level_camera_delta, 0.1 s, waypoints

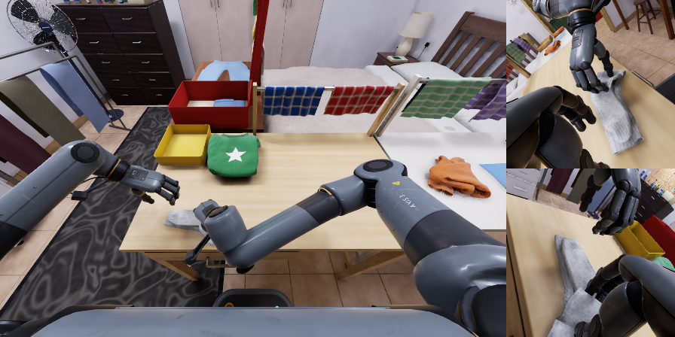R -139 541 216, -2 100 3, -63 -4 78, 32, tips 17 22 123, 26 71 125, 6 71 124, -15 71 121. L -295 495 282, 6 100 0, -100 6 -1, 56, tips 17 -10 124, 27 -82 124, 6 -83 125, -16 -83 121. Base. Head 0 50. Camera 1350, 0 77 64, 100 0 0

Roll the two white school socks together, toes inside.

R500499502496500496501t501500500i500500500m500500500r500500500 L500500500t500500500i500500500m500500500r500500500 B500501500
